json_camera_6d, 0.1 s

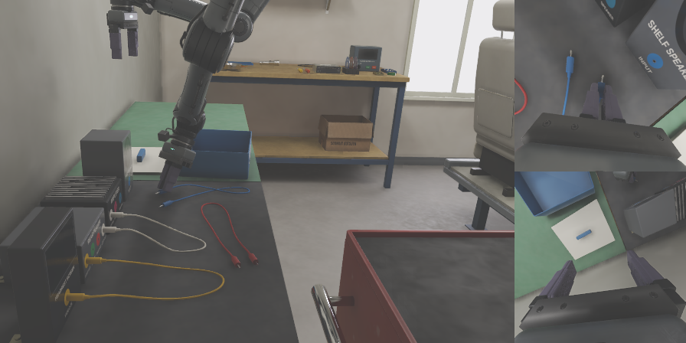R -399 -357 1364, -4 94 33, -20 32 -93, 94. L -264 43 1293, -35 94 -5, -75 -25 61, 11. Base. Camera 511, 4 -94 -33
{"right": {"position": [-0.399, -0.357, 1.364], "rotation": [0.979, 0.106, -0.173, -0.198, 0.319, -0.927], "gripper": 0.094}, "left": {"position": [-0.264, 0.043, 1.293], "rotation": [-0.562, -0.249, -0.789, -0.749, -0.251, 0.613], "gripper": 0.011}, "base": [0.000, 0.000, 0.000]}

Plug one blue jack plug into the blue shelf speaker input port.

{"right": {"position": [-0.400, -0.357, 1.363], "rotation": [0.979, 0.106, -0.173, -0.198, 0.319, -0.927], "gripper": 0.094}, "left": {"position": [-0.265, 0.021, 1.285], "rotation": [-0.618, -0.269, -0.739, -0.687, -0.271, 0.674], "gripper": 0.000}, "base": [0.000, 0.000, 0.000]}
